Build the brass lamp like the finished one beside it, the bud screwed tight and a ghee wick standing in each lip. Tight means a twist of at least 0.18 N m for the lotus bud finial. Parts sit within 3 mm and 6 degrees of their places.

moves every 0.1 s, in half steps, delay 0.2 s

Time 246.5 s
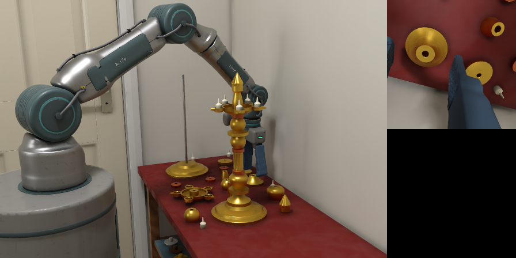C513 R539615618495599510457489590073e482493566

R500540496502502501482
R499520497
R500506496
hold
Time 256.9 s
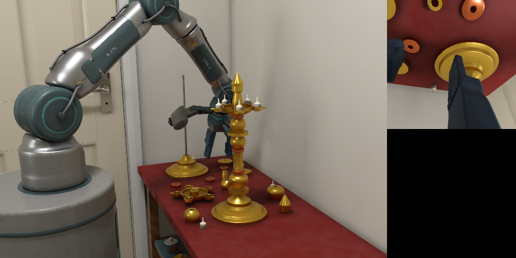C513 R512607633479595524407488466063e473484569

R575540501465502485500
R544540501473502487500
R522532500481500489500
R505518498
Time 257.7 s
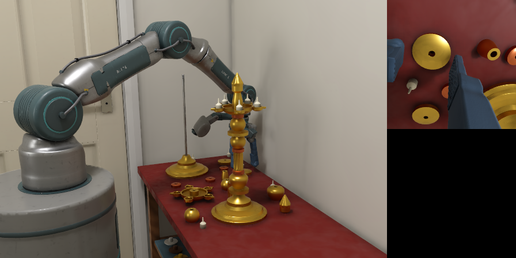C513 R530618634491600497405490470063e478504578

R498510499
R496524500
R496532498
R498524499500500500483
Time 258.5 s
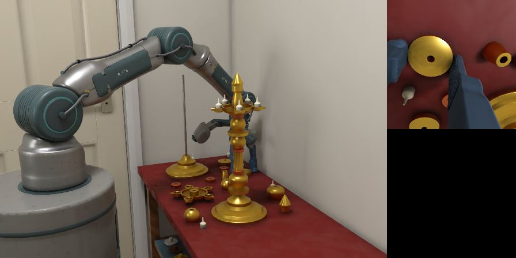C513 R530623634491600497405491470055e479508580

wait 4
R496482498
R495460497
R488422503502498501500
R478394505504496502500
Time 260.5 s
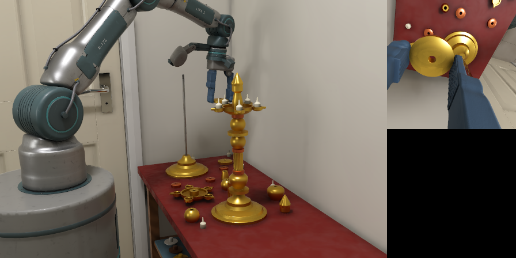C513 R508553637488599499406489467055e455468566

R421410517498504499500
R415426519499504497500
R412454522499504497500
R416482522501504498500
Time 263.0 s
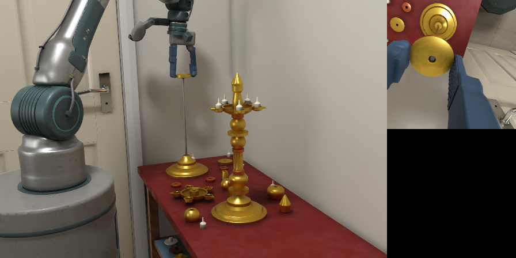C513 R479539645490599502404491474055e439457562

R500500500557504506500
R500500500557504506500
R500500500552502507500
R501502498543502508500
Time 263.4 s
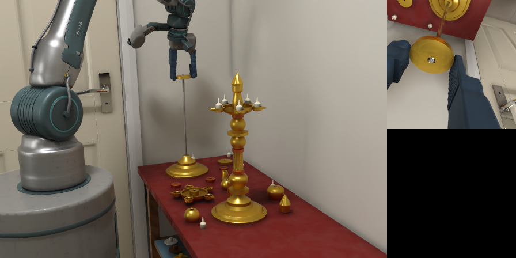C513 R479539645488593534404497473055e437451551

R502504496
R502514496500502500500
R499532497
R499552497496500498500
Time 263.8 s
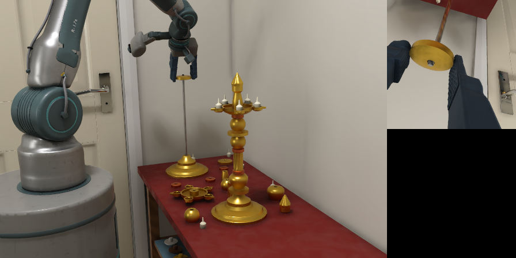C513 R479540646485583554404500473055e435448544

R499580497
R499600497
R499614497
R499614497
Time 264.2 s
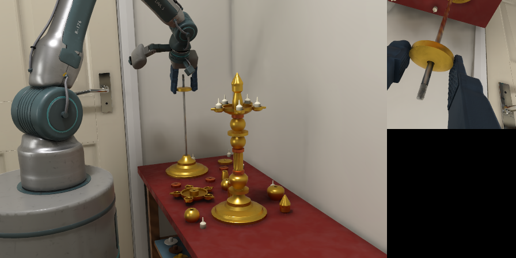C513 R479556646486584553404500474055e439451549

R500612496498502499500
R500616496
R497616496
R497612496
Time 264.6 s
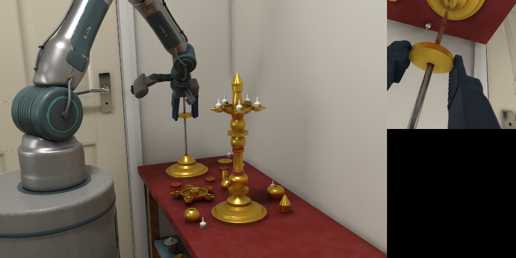C513 R479580646486584552403500474054e447459559

R497602496498500499500
R498590495
R500564496
R499540497500500500510
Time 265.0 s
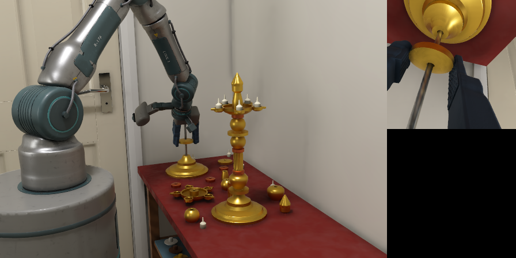C513 R479602646486585551404499474054e455470569

R497516496500500500509
hold
hold
hold
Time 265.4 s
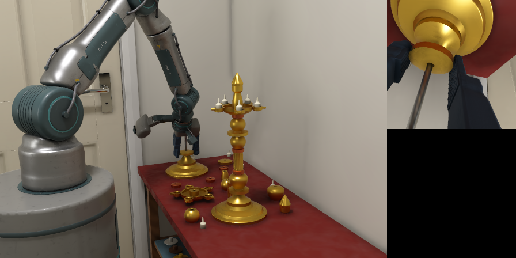C513 R479608646485585551404499474063e457473572

hold
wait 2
R501484485
R503468470
R508452453
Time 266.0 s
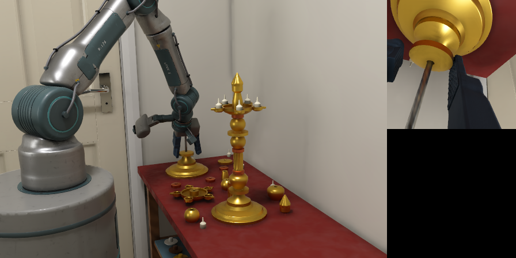C513 R479607646485585551404499474063e457473571

R512450444
R519462447496504498500
R525478457492510498497
R547496454486524497500
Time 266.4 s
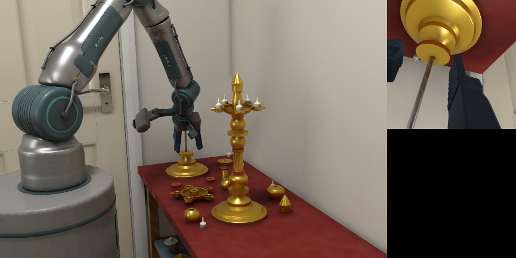C513 R481599636486585551403500474063e456465563

R573504442481536498500
R594510430479546498500
R603512425478550500500
R606514423478552500500
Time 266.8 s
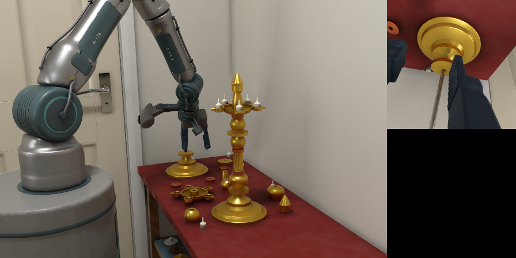C513 R490598628494589545401499489060e456464559

R607516421479552503500
R606516423480552504500
R606518423482554505500
R603518421481558506500
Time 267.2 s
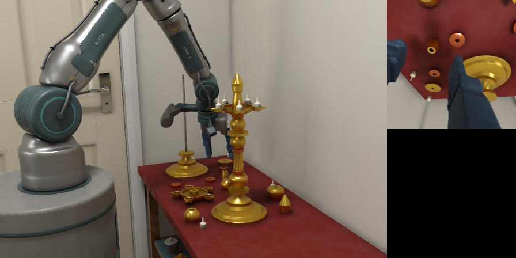C513 R514602611507595530404498528060e465467555

R600520417480564510500
R597522418480570515500
R597522420481572515500
R588520429486568515500
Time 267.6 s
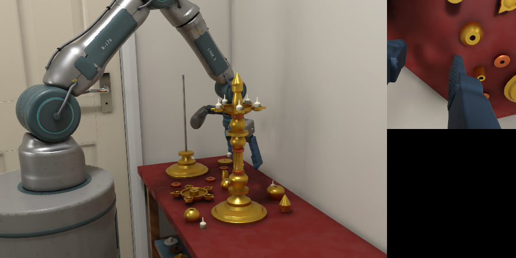C513 R535606596509599513424499565060e476474552

R572518439489560514500
R546514460493546510500
R524508478496530505500
R505502494
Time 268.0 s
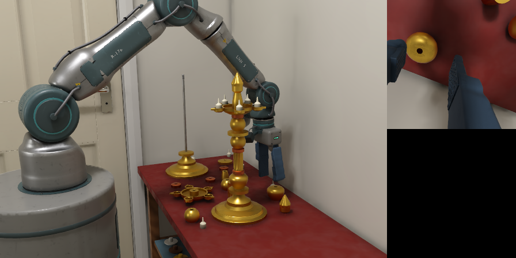C513 R550610584502600502457499590060e485483550

R499500497500504500500
hold
R500498500
hold
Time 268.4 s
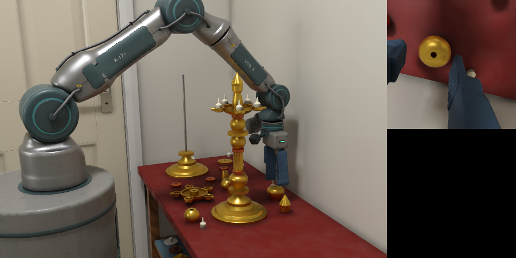C513 R553611581500600500470500595060e488486549

R498508499
R498528499
R498542499
R500542500
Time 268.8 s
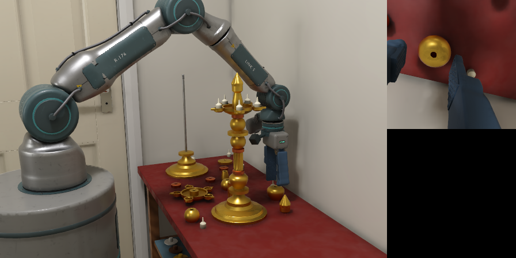C513 R553613581500600500470500595060e489488549

R498530499500500500483
R499512497
hold
hold
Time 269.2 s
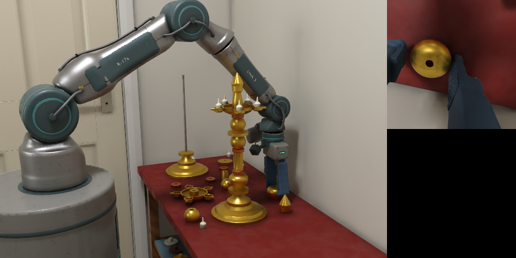C513 R554621581499600500470500595056e491492550

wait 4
R498494499
hold
hold
R497482501498498499500
R493466505498496499500
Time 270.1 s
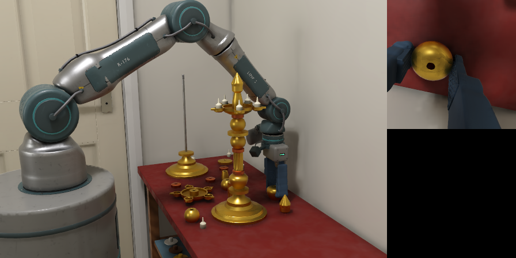C513 R554621581499600501470499595051e491492550

R479448521500488500500
R461434534499480502500
R448418548497472501500
R441406553496468503500
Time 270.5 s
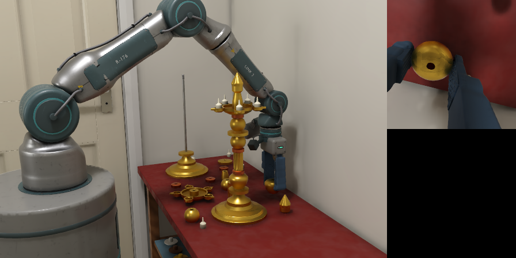C513 R551614583499600501464499593051e489488550

R437400556498464504500
R438398554498464504500
R442396552499462502500
R442394550497462501500
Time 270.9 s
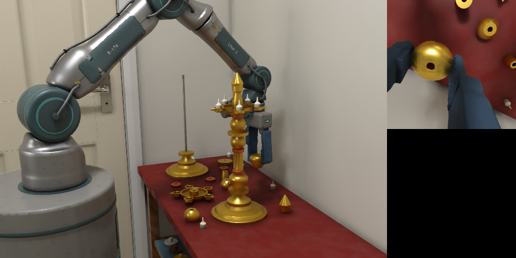C513 R538594596498600498441500581051e475474554

R443392548497462501500
R443390548499460502500
R444390546500460500500
R443392548500458500500
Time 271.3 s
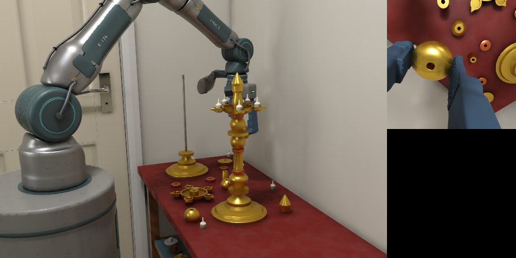C513 R526573606499600497422501562051e462465554

R441394549500458500500
R438396550500456500500
R435400551502456501500
R432404554502456501500
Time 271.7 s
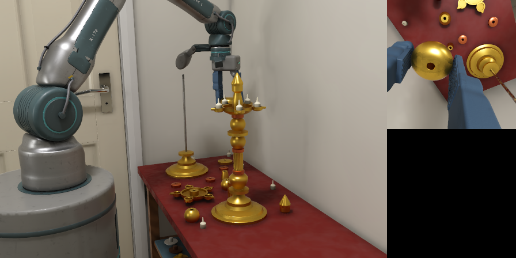C513 R514553616500600497407501536051e452458554

R427412558502454501500
R420422564503454499500
R416436568503454499500
R414450567503458499500
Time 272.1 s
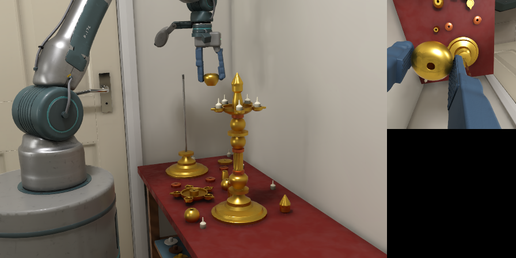C513 R500536628500600498400500505051e443455555

R424468561504464502500
R435484551504472502500
R453498537502482501500
R466504524502488501500
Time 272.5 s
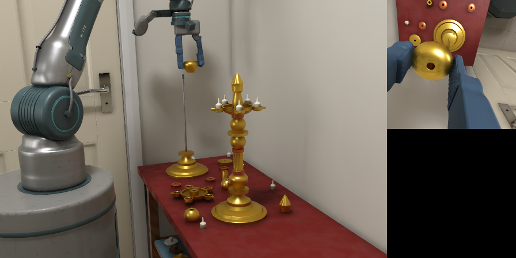C513 R484530641500600500402500479051e437455559

R484500510
hold
hold
R499494497
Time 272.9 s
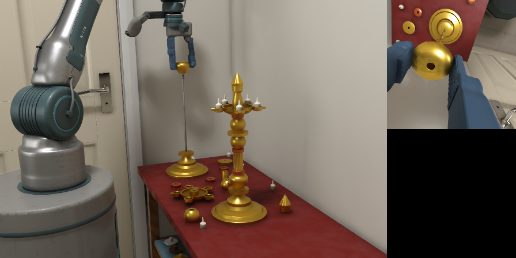C513 R480531644500600500404500473051e436456561

hold
hold
hold
R498496495
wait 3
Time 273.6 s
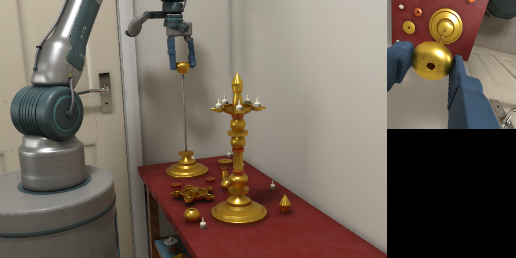C513 R480531644499600500404500474051e436456561

R500496496
R500500496
R500504496
R499506497
R499504497
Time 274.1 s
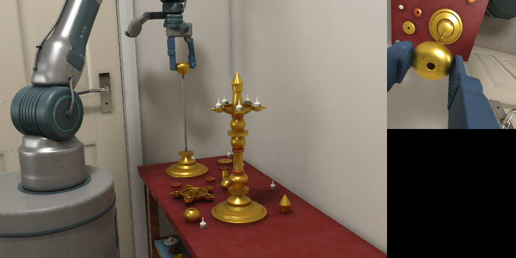C513 R480532644499600500404500474051e436456561

R499504497501500498500
R499502497
hold
hold
